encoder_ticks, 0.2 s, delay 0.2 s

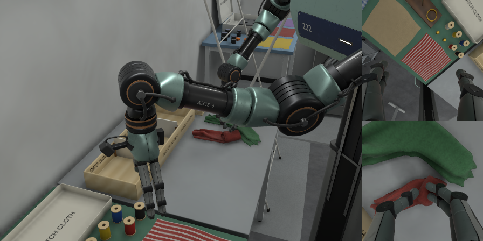R joints -53 51 102 44 -47 -114, 132 -455 52, -3 3 -100, -58 82 4, 14, tips 0 -16 146, 12 14 147, -12 17 147. L joints 45 -17 64 -12 -109 98, 613 96 312, 0 0 -100, 0 -100 0, 126, tips 0 75 145, 12 -74 147, -12 -74 147. Torso joints 940. Base. Camera 733 662 800, -29 -82 -50, -94 34 -1
1449,2632,3207,2549,1515,752,14,0,-16,146,12,14,147,-12,17,147,2556,1858,2771,1906,807,3161,126,0,75,145,12,-74,147,-12,-74,147,940,0,0,2048

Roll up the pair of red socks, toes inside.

1434,2620,3226,2515,1524,873,3,0,-10,145,12,9,146,-12,10,147,2557,1858,2771,1906,807,3161,126,0,75,145,12,-74,147,-12,-74,147,940,0,0,2048
